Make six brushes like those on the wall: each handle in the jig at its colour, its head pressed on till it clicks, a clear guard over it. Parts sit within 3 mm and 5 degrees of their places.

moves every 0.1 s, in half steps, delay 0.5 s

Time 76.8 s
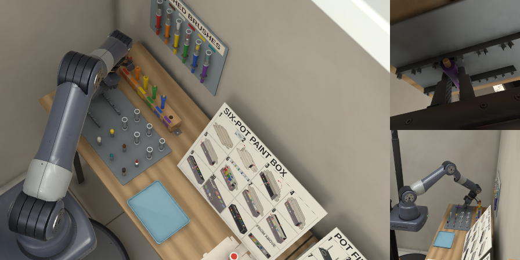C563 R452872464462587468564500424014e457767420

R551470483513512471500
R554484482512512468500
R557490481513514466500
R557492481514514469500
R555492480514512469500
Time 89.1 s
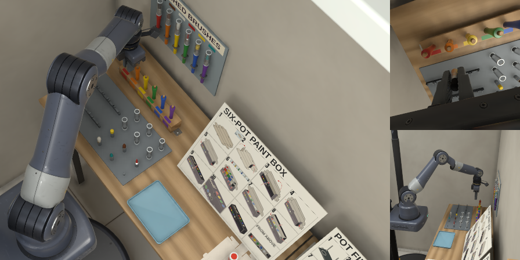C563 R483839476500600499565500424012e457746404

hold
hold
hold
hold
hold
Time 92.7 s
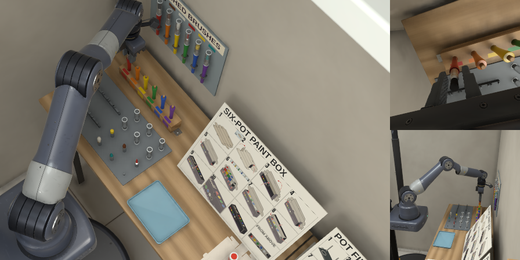C563 R482847488500600500565500424026e458757414

R503516396
R512520391
R512518391
R511518393
R513520394
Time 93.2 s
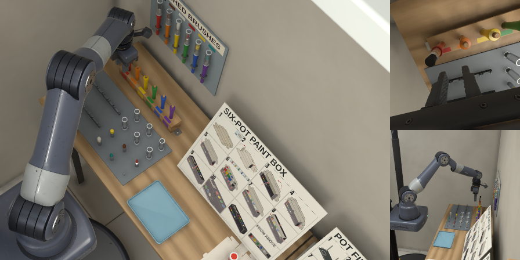C563 R477847476500600500565500424026e455748407

R513520394
R511518393
R511518399
R511516410
R507510436
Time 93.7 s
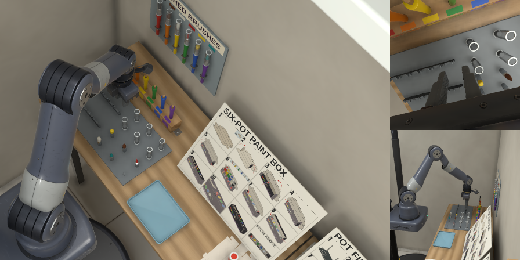C563 R480852447500600501565500424026e455735392

R503506458
R503504480
R502502490
hold
hold
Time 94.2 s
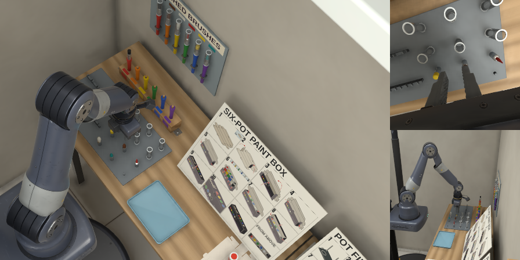C563 R482857420500600500565501424026e457729380

hold
hold
hold
R500500500
hold
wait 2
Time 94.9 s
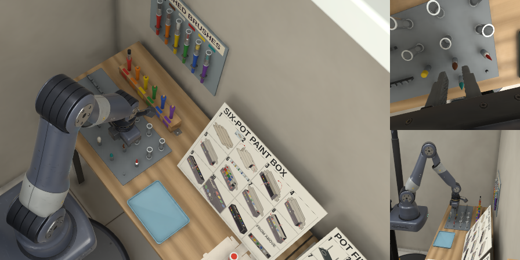C563 R483858417500600500565500424026e458728378

R501508498
R501520498
R500538500
R500550500
R500550500
R499542497
R499528497
R501516498
R501506498
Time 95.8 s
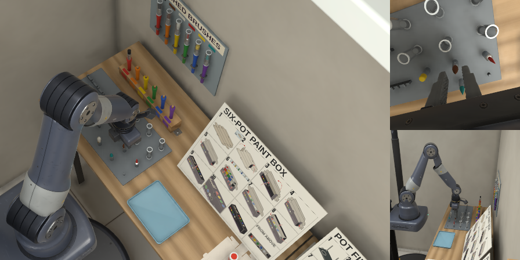C563 R483863417500600500565500424026e460731381

hold
hold
R500500500500500500474
hold
hold
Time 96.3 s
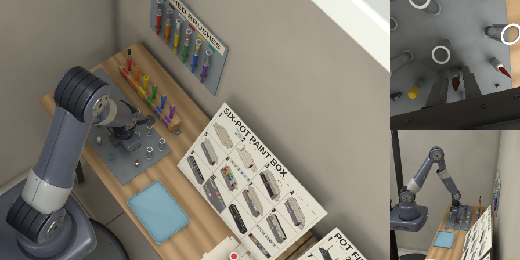C563 R483873417500600500565500424026e464736388

R499498497
hold
hold
R501492498
R501480498
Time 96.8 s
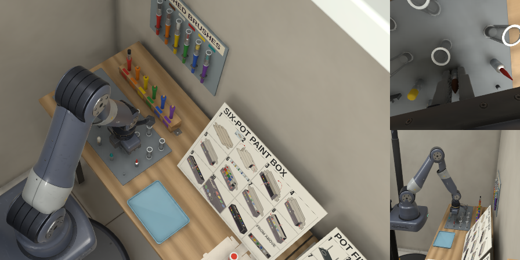C563 R483873417500600500565500424013e464737389

R500460500
R500434504
R501418520
R504418540
R507432565
R509450583
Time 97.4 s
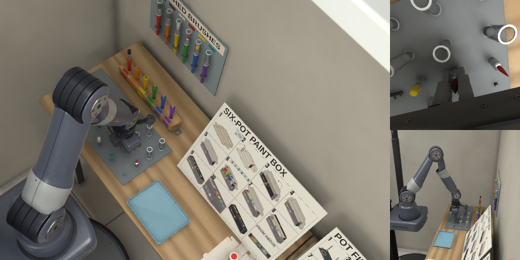C563 R483870417500600500565500424012e464735387

R509466593
R510472596
R510474596
R510474596
R510474596
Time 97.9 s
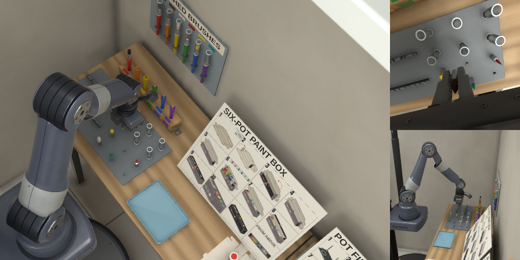C563 R484851428500600500565500424012e456729379

R512474597
R510474592
R509476583
R507480567
R505486543
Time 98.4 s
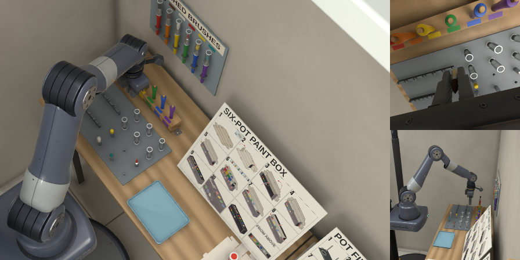C563 R487843455500600499565500424012e457735391

R503492520
R502496507
R502498501
hold
hold
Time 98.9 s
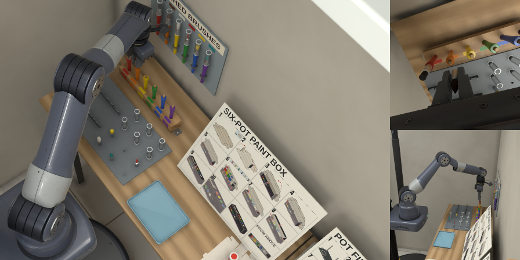C563 R490837478500600499565500424012e460747404

hold
hold
hold
R500496496
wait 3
R499508497
R499520497
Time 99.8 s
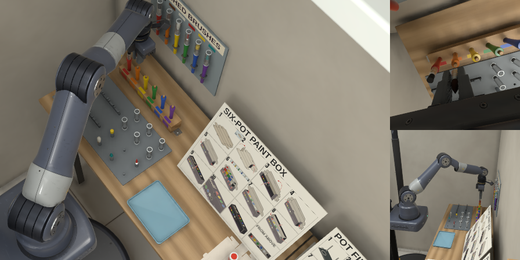C563 R490837480500600500565500424012e460749406

R501528496
R501530496
R501524498
R499516497
R499514497
R499514497
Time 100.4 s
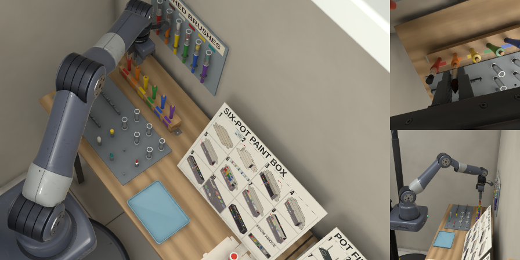C563 R490839480500600500565500424012e460750407

R499514497
R500516496
R500516496
hold
hold
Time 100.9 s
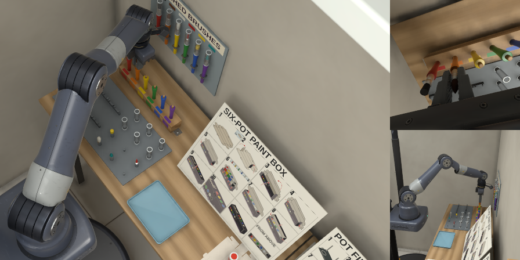C563 R490845480500600500565500424012e461752408

R499502497
R499498497500500500514
hold
R501496498
hold
R500496496
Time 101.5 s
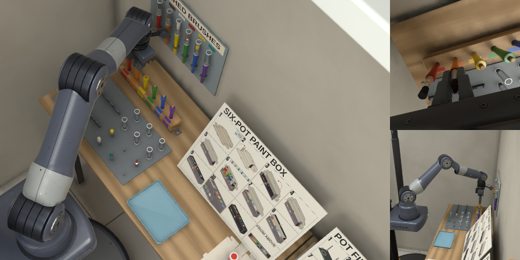C563 R490847480500600500565500424012e461752409

R491496490
R482494480
R468494462
R458498441
R458506424
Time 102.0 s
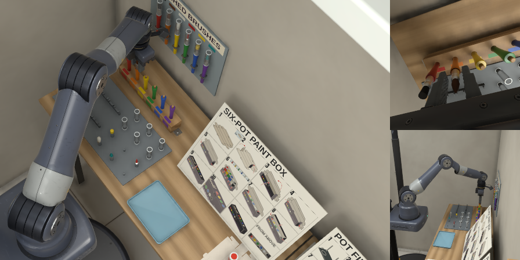C563 R490847480500600500565500424026e461752409

R461514412
R464518409
R465520407
R465520407
R467520408
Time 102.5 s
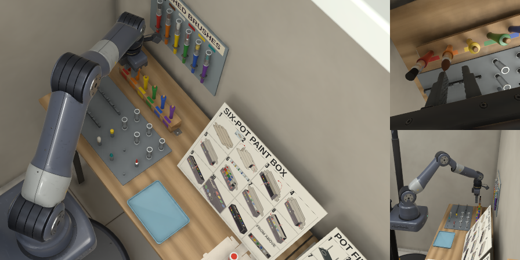C563 R483846472500600500565500424026e457745403

R466520410
R467520412
R468518415
R472516427
R481512450
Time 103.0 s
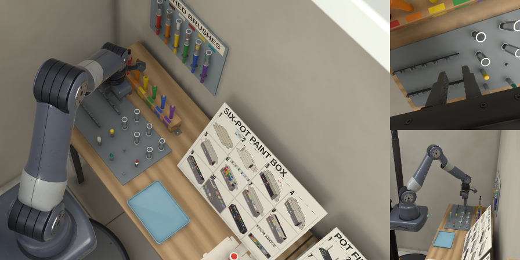C563 R473851448500600501565500424026e452734391

R489506468
R495502485
R498500493
hold
R501500498
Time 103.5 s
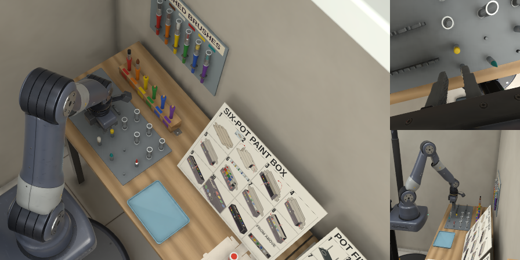C563 R464857425500600501565500424026e448728381

hold
hold
hold
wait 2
R500500500
hold
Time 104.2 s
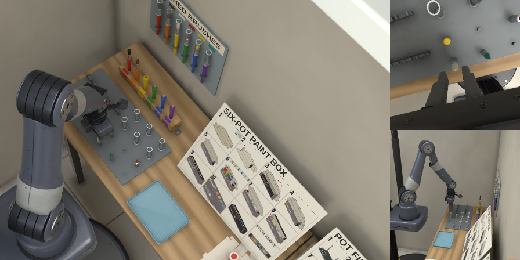C563 R463858421500600500565500424026e448727379

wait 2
R501508498
R501520498
R501538498
R501552498
R500550500
R501540498
R501526498
R499518497
hold
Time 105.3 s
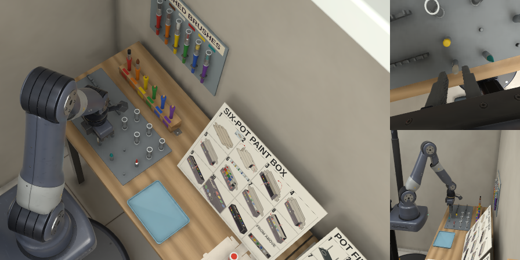C563 R463863421500600500565500424026e449729384

hold
hold
R501500498499500502474
hold
R501498498500500500500
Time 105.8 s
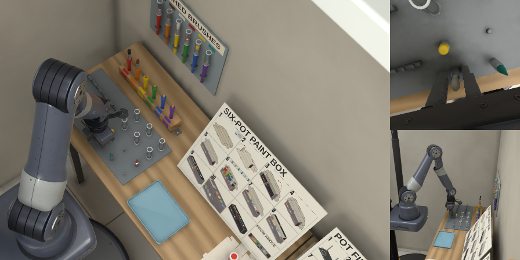C563 R463873421500600500565500424026e452735392

R501498498
hold
hold
R501492498
R501482498
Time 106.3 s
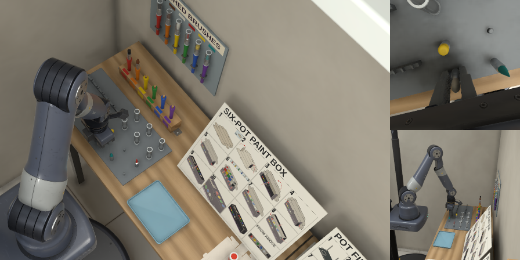C563 R462873421499600500565500424014e453735393

R502462501
R503436503
R510420512
R523418530
R535432548
R547450563
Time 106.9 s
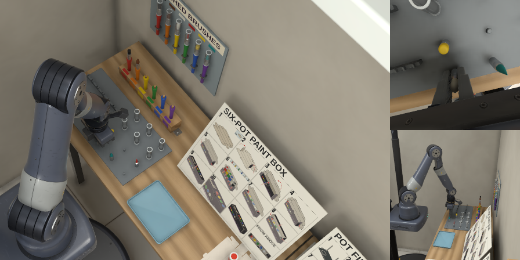C563 R463871421500600500565500424012e452734391

R551464573
R554470576
R556474577
R556474577
R553474578
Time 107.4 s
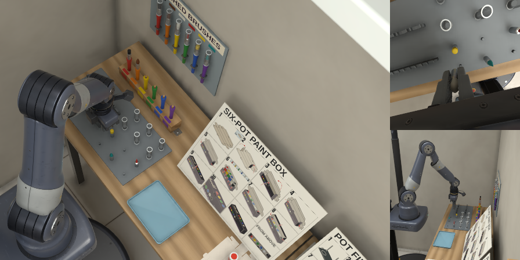C563 R467852428500600500565500424012e449727379

R554472576
R552474571
R548476565
R536482552
R524488533
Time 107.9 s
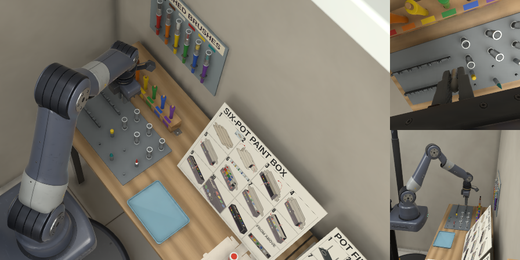C563 R482844449499600499565500424012e455733389

R513492516
R506494507
hold
R501498498
hold
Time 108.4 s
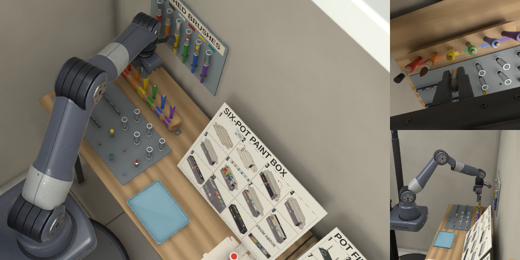C563 R495838469499600499565500424012e462744399

hold
hold
hold
R498498495
hold
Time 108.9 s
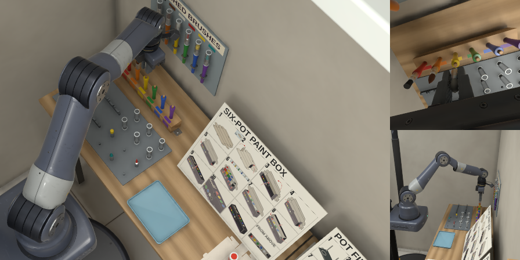C563 R497837471500600500565500424012e463746401

hold
hold
R499508497
R500518496
R500528496
R501530498
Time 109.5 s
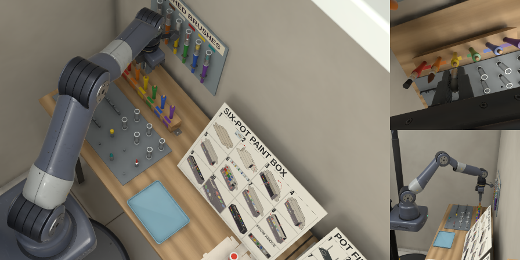C563 R497837471500600500565500424012e463745401

R499524497
R499516497
R499514497
R501514498
R501516498
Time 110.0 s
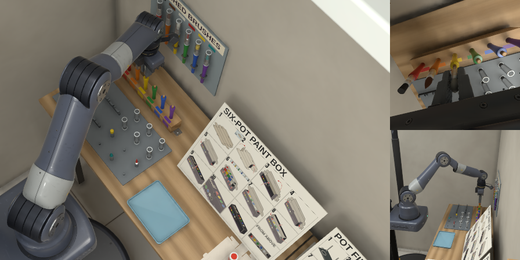C563 R497842471500600500565500424012e463746402

R500518496
hold
hold
R499504497
R499498497500500500514
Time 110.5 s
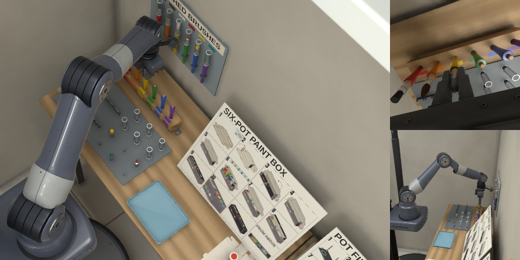C563 R497846471500600500565500424012e464748403

hold
hold
hold
hold
hold
R500498496
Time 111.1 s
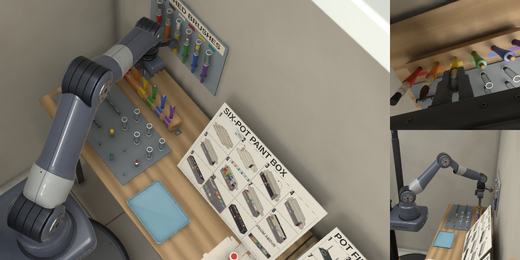C563 R497847471500600500565500424012e464748403

R492496488
R483494478
R473494458500500500500
R470498433
R482506412
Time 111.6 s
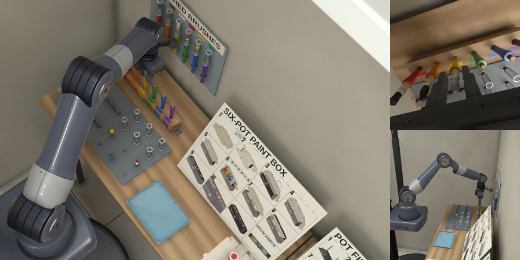C563 R497847471500600500565500424026e464748403

R497514402
R503520398
R505520397
R505520397
R504520399
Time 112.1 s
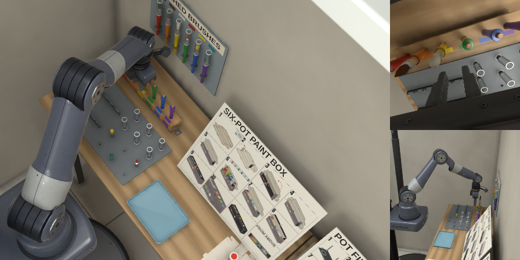C563 R491846460500600500565500424026e461742398

R504520399
R506520400
R506518406
R504516416
R501510441
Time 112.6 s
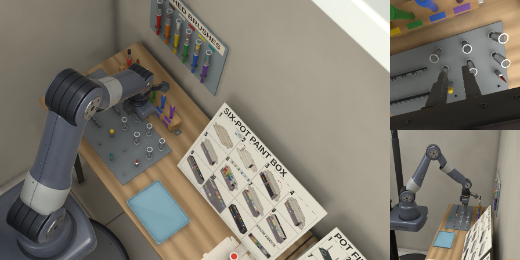C563 R492852432500600500565500424026e461732384

R501506464
R501504481
R501502492
hold
hold
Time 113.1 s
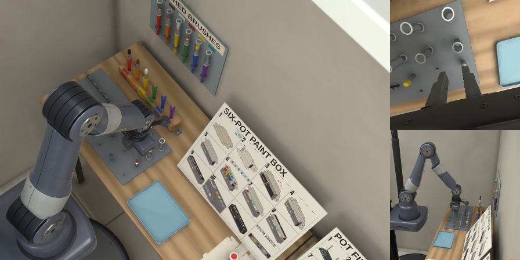C563 R493857407500600500565501424026e462728373

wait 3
R500500500
hold
hold
R500508500
R500520500
R500538500
R500550500
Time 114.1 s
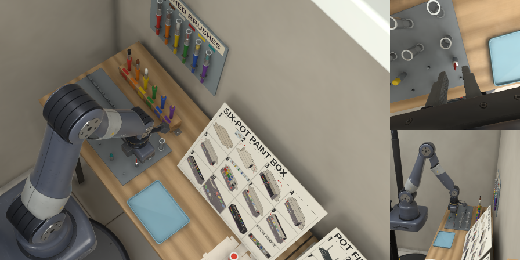C563 R493858404500600500565500424026e462728372

R501550498
R501540498
R501528498
R500516500
R498508499
hold
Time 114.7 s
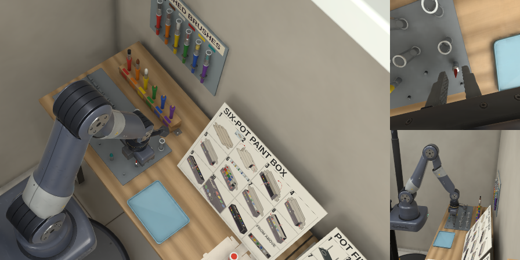C563 R493866404500600500565500424026e467731377

hold
R501498498500500500474
hold
hold
hold
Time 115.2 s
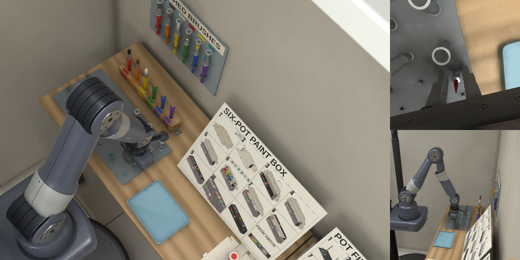C563 R493873404500600500565500424026e472736382

R500496500
R500484500
R500468500
R500440504
R501416513
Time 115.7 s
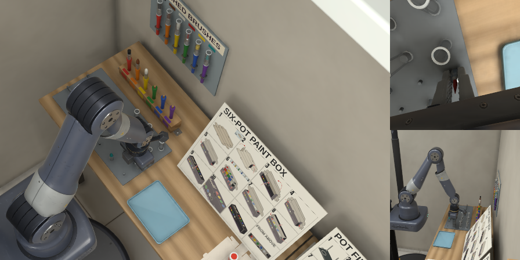C563 R493873404500600500565500424013e472736382

R507412539
R514422565
R516444586
R518460597
R520468604
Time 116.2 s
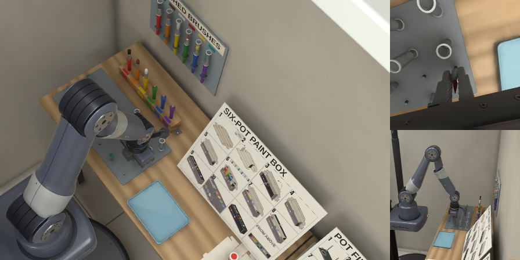C563 R493866405500600500565500424012e467731377

R520470604
R519470601
R519470601
R518472597
R518474586
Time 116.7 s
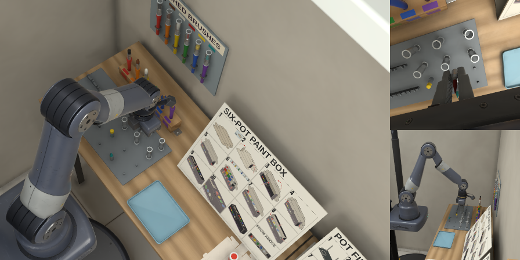C563 R497847424500600499565500424012e461729377

R511480562
R506488534
R502494516
R502496505
R500498500
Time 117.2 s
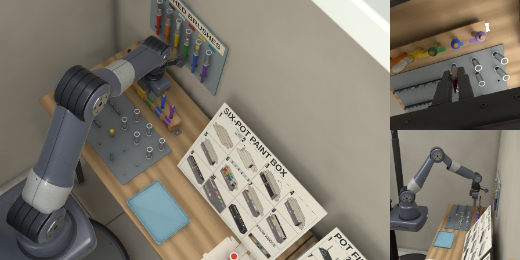C563 R503840452500600499564500424012e464738391

R501498498
hold
hold
hold
hold
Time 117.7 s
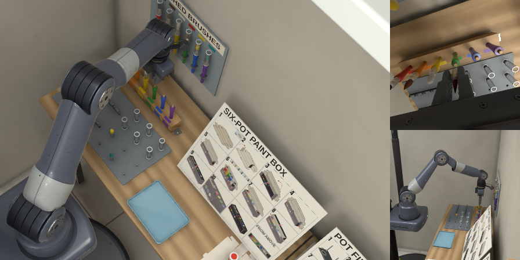C563 R505837462500600500565500424012e466743396

hold
R500498496
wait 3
R499508497
R499520497
R500528496
R501530496
R501524498
R499516497
R499514497
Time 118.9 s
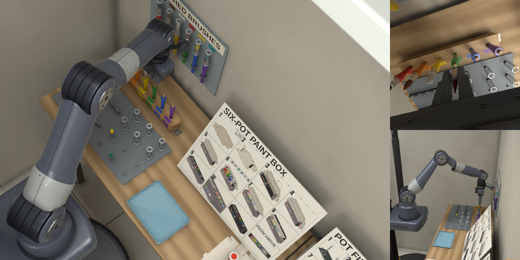C563 R505837462500600500565500424012e466743396

R499514497
R499516497
R499518497
hold
hold
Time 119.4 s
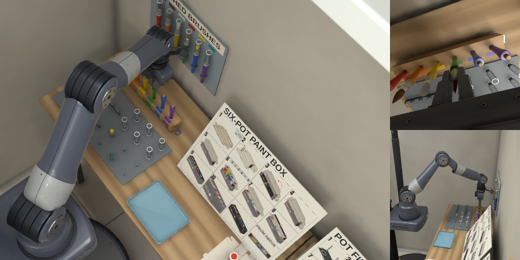C563 R505845462500600500565500424012e467745398

R499502497
R499498497500500500514
hold
R501496498
R501496498
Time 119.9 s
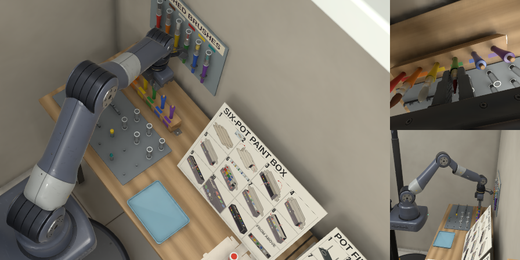C563 R505847462500600500565500424012e468746399

R499496497
R489496489
R478494479
R461498462
R445504447
R435514434
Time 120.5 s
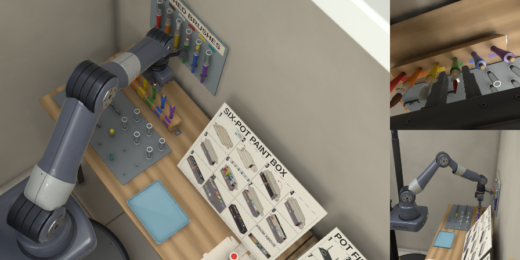C563 R505847462500600500565500424026e468746399

R434524427
R434530427
R434532427
R438530433
R446526441
